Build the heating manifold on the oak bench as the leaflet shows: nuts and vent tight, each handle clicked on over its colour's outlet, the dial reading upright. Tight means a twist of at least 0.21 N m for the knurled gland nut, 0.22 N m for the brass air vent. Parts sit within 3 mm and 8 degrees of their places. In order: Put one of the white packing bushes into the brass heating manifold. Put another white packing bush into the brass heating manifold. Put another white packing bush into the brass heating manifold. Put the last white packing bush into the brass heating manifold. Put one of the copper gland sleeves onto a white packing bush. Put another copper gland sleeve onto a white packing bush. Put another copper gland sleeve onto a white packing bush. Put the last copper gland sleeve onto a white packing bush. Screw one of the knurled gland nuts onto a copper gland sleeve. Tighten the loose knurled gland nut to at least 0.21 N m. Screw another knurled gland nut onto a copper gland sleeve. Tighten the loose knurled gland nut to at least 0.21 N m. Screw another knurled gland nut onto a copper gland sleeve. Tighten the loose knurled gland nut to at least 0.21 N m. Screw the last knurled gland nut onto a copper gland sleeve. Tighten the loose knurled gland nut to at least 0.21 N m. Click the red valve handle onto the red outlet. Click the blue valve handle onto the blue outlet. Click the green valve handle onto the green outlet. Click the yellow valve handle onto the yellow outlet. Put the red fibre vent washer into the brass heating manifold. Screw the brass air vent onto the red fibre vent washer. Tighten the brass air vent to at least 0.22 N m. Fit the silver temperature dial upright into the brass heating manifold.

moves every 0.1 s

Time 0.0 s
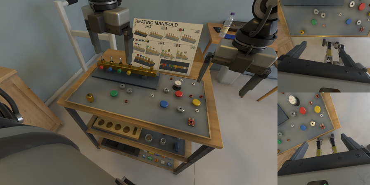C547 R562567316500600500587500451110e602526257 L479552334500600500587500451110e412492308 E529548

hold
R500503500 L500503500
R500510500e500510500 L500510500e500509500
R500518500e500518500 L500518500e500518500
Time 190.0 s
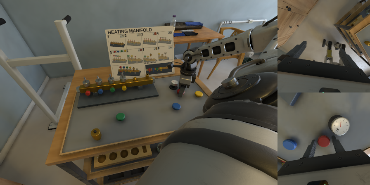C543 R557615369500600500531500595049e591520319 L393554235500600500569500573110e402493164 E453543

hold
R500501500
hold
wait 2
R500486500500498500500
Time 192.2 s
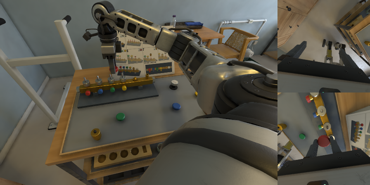C543 R468576366500600500492500600039e537542345 L393554235500600500569500573110e402493164 E453543

R436500498500494501500
R437503498500493500500
R439505498501493501500
R452507498501495501500
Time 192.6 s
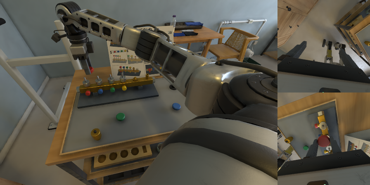C543 R441577364501600500482500598039e509539341 L393554235500600500569500573110e402493164 E453543

R469509499501496501500
R485507500
R496504501
hold
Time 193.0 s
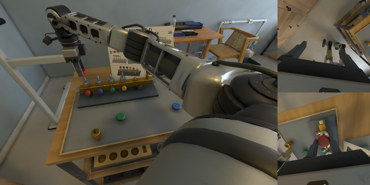C543 R435579364500600501480499598039e500537337 L393554235500600500569500573110e402493164 E453543

hold
hold
hold
R500504500
R500508500
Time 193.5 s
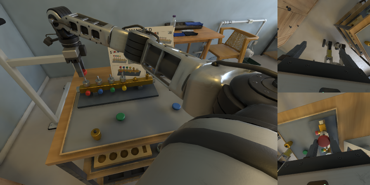C543 R435580364500600500480500598039e500538337 L393554235500600500569500573110e402493164 E453543

R500510500
R500510500
R500509500
R500508500
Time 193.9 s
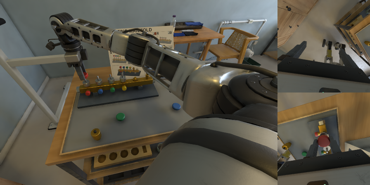C543 R435584364500600500480500598039e501540337 L393554235500600500569500573110e402493164 E453543

R500505500
hold
hold
R500505500
R500510500
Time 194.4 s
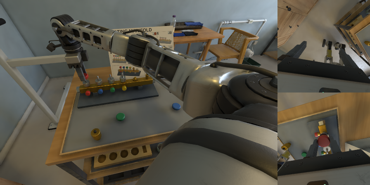C543 R435585364499600501480499598039e501541337 L393554235500600500569500573110e402493164 E453543

R500513500
R500516500
R500517501
R500515500499500499500
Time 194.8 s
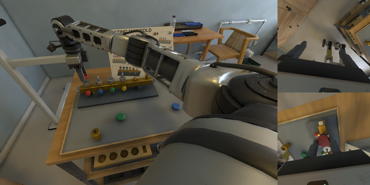C543 R434585365499600501480499598039e500541338 L393554235500600500569500573110e402493164 E453543

R500506500
R500497500
R500495500
hold
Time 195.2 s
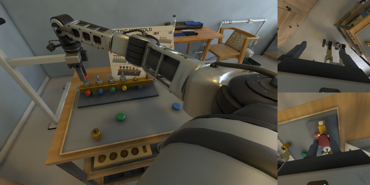C543 R435585364500600500480500598039e501541337 L393554235500600500569500573110e402493163 E453543

hold
hold
R500495500499500500514
hold
hold
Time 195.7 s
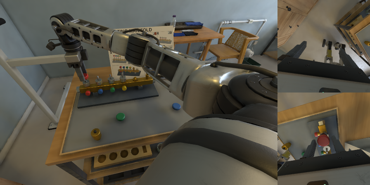C543 R435584365500600500480500598053e501540337 L393554235500600500569500573110e402493164 E453543

hold
hold
hold
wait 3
R500501499
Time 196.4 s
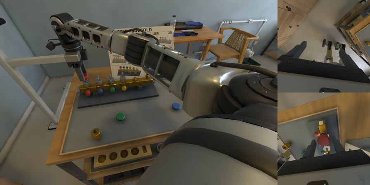C543 R435584364500600500480500598053e501540337 L393554235500600500569500573110e402493164 E453543

hold
hold
hold
R508488502
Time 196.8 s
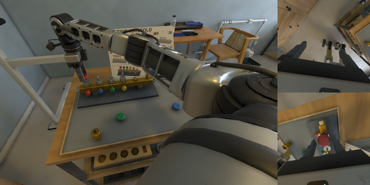C543 R435584364500600499480501598053e501540337 L393554235500600500569500573110e402493164 E453543

R518476503
R534474501
R549481497
R558494494e563502516
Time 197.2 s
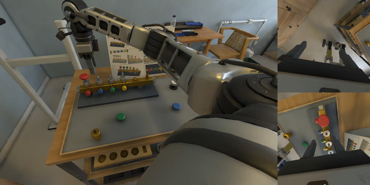C543 R452574364499600500480500598053e515539343 L393554235500600500569500573110e402493164 E453543

R560506490e565502511
R560513488
R559517488
R559518488
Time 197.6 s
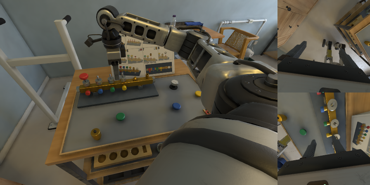C543 R478579359500600500480500598053e544541345 L393553235500600500569500573110e402493164 E453543

R559520487
R558521486
R557522487
R556522487
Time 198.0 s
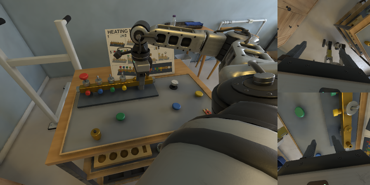C543 R504589353500600500480500598053e571539337 L393553235500600500569500573110e402493164 E453543

R556523487
R556523487
R555524487
R555524487
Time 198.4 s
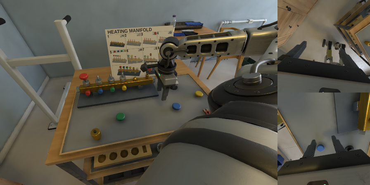C543 R529599347500600500480500598053e591527321 L393553235500600500569500573110e402493164 E453543

R553523487
R542519489
R528513493
R514507497
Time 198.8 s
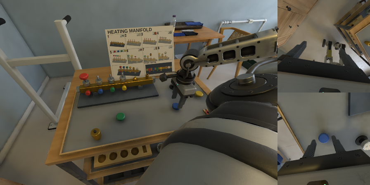C543 R545607343500600500480500598053e598517309 L393554235500600500569500573110e402493164 E453543

hold
R501500500
hold
R500501500
R499506500
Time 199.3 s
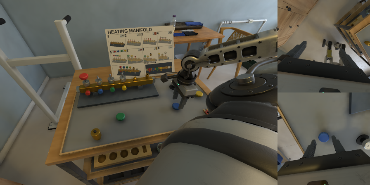C543 R545607343500600500480500598053e598517309 L393553235500600500569500573110e402493164 E453543

R500512500
R500516500
R500516500
R500511500
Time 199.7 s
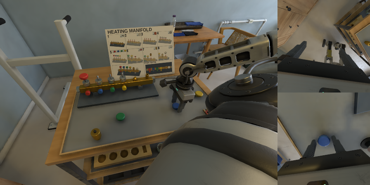C543 R545614343500600499480501598053e597519312 L393553235500600500569500573110e402493164 E453543

hold
hold
R500500500500500500478
hold
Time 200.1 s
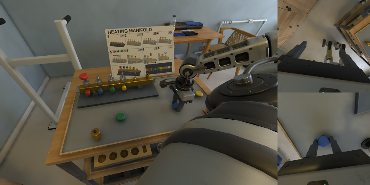C543 R545614343500600500480500598039e596519312 L393553235500600500569500573110e402493164 E453543

R500501500
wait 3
R491490502
R480479505
R466472508
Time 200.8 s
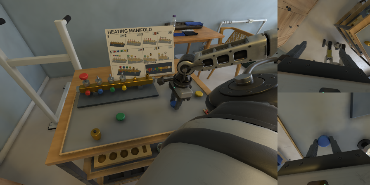C543 R541610344500600500480500598039e596520313 L393553235500600500569500573110e402493164 E453543

R454470511
R448471513
R446473514
R446475514
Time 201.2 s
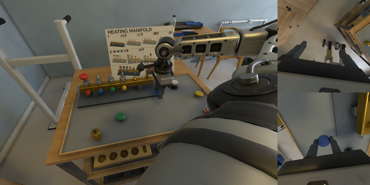C543 R519597350500600499480501598039e586531326 L393553235500600500569500573110e402493164 E453543

R445477514e456525534
R445478514
R445478515
R444480514
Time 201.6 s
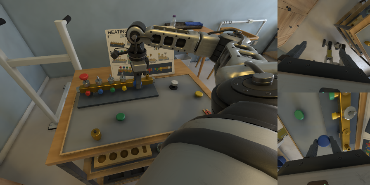C543 R495587356500600499480501598039e564541340 L393554235500600500569500573110e402493164 E453543

R443481514
R443483514
R443485514
R442488514
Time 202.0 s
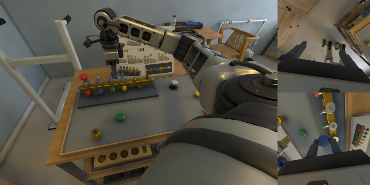C543 R470579362500600499480501598039e537542345 L393554235500600500569500573110e402493164 E453543

R444492514
R457500511
R473508508
R488508505
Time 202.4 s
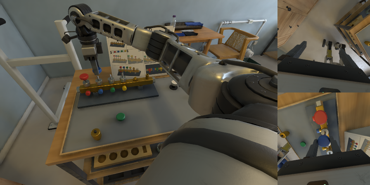C543 R451579367501600499480501598039e516540343 L393554235500600500569500573110e402493164 E453543

R497503502
hold
hold
R500504501
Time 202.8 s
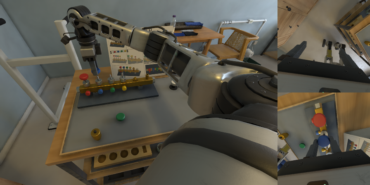C543 R450579367500600500480500598039e516540343 L393554235500600500569500573110e402493164 E453543

R500508501
R500510500
R501510500
R501509500
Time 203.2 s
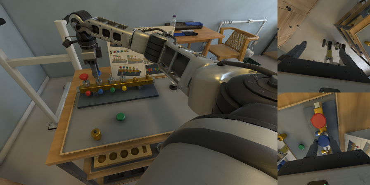C543 R450583367500600499480501598039e516542343 L393554235500600500569500573110e402493164 E453543

R500508500
R500506500
hold
hold
R500506500
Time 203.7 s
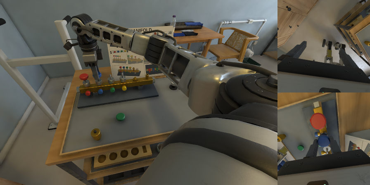C543 R450585367500600500480500598039e516543343 L393554235500600500569500573110e402493164 E453543

R501511500
R501515500
R501518500
hold
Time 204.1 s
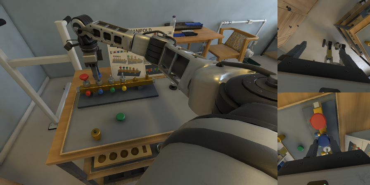C543 R449586368499600500480500598039e516543343 L393554235500600500569500573110e402493164 E453543

R501516500
R501507500
R501499500
R501497500
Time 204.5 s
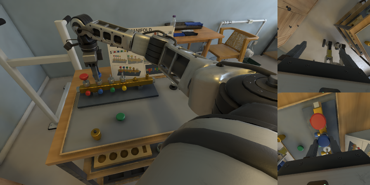C543 R450585367499600500480500598039e517543343 L393554235500600500569500573110e402493164 E453543

R501496500
hold
hold
R501496500500500499513
hold
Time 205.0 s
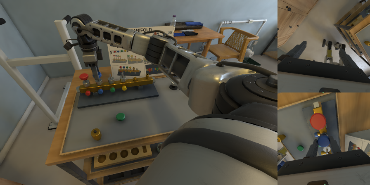C543 R450585367500600500480500598044e517543343 L393554235500600500569500573110e402493163 E453543

hold
hold
hold
hold
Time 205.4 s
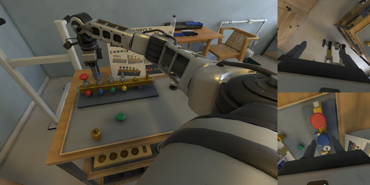C543 R450584367500600500480500598052e516542343 L393554235500600500569500573110e402493164 E453543

hold
R507488501500494500500
R517476501500488500500
R530476489500486500500
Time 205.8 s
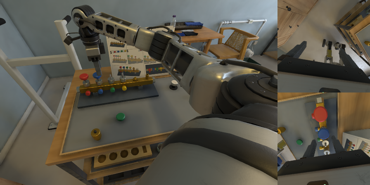C543 R455578367500600500469500595052e520540344 L393554235500600500569500573110e402493164 E453543

R537487474500485500500e544495507
R536508462499485500500e547499504
R531526455499485500500
R526538452499484500500
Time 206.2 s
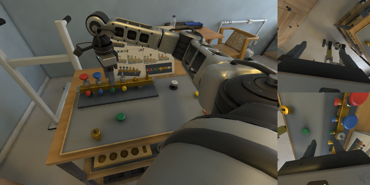C543 R470583350500600501447499585052e539541345 L393554235500600500569500573110e402493164 E453543

R522542453499484499500
R519544455499485499500
R517545459499485500500
R512538469499487500500
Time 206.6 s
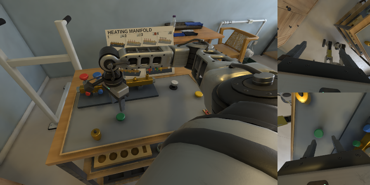C543 R478602331500600500429500570052e548548343 L393554235500600500569500573110e402493164 E453543

R507527481499490500500
R503514492499494500500
hold
R500500500
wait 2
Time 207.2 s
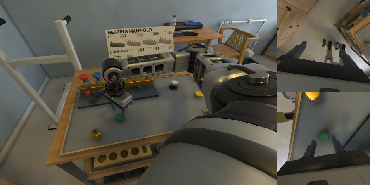C543 R479607328500600500424500565052e550551342 L393554235500600500569500573110e402493164 E453543

hold
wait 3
R500506500
R500513500
R500517500
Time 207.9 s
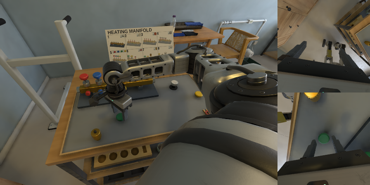C543 R479611328500600499424500565052e550552342 L393554235500600500569500573110e402493164 E453543

R500516500
R500511500
hold
hold
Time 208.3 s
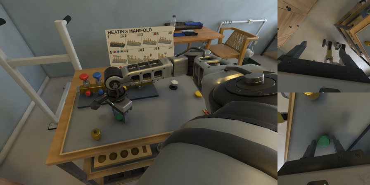C543 R479615328500600499424500565052e550553342 L393554235500600500569500573110e402493164 E453543

R500500500500500500479
hold
hold
hold
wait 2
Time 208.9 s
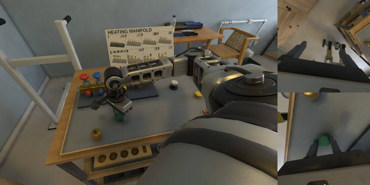C543 R479615328500600499424500565039e550553342 L393554235500600500569500573110e402493164 E453543

R499487502500506500490
R498471504501511500500
R496458511500514500500
R493452521500515500500
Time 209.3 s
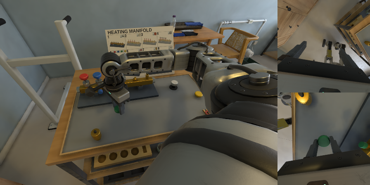C543 R478601332500600500437500577039e549550343 L393554235500600500569500573110e402493164 E453543

R490453530500515500500
R487458537500515500500
R485464543500516500500
R483470547500515500500
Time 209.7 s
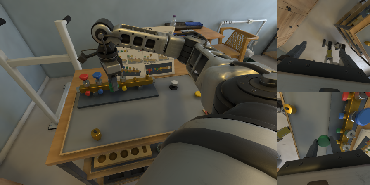C543 R472583349500600499457500590039e543544345 L393554235500600500569500573110e402493164 E453543

R482478551500515500500
R482486551501515500500
R486497540501513500500
R491504527502510500500
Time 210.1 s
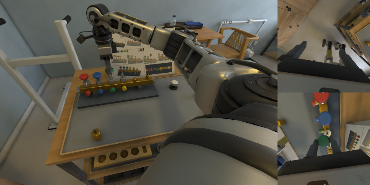C543 R465578368500600499476501597039e532540345 L393554235500600500569500573110e402493164 E453543

R496505514502506500500
hold
hold
R500501500
hold
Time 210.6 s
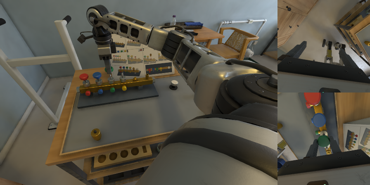C543 R464579370500600500480500598039e530541345 L393554235500600500569500573110e402493164 E453543

hold
R500504500
R500508500
R500510501
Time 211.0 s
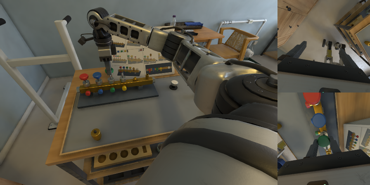C543 R464582370500600500480500598039e530541345 L393554235500600500569500573110e402493164 E453543

R500509501
R500509500
R500508500
R500505500
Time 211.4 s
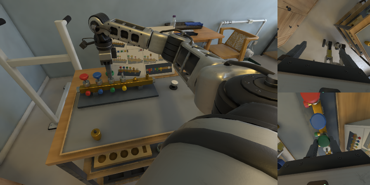C543 R464585371500600500480500598039e531543345 L393554235500600500569500573110e402493164 E453543

hold
R500501500
hold
R500502500
R500506500
R501510500
R501514500
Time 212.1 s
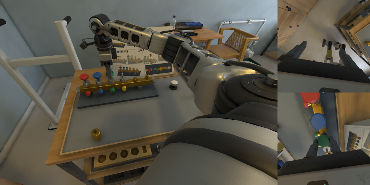C543 R464585371499600501480499598039e531543346 L393554235500600500569500573110e402493164 E453543

R501517500
R501517500
R501515500
R501507500
R501498500
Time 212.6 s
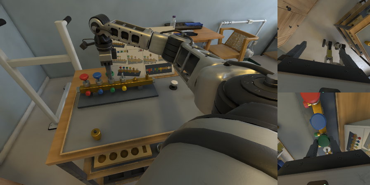C543 R464586371499600501480499598039e531543345 L393554235500600500569500573110e402493164 E453543

R501496500
hold
hold
hold
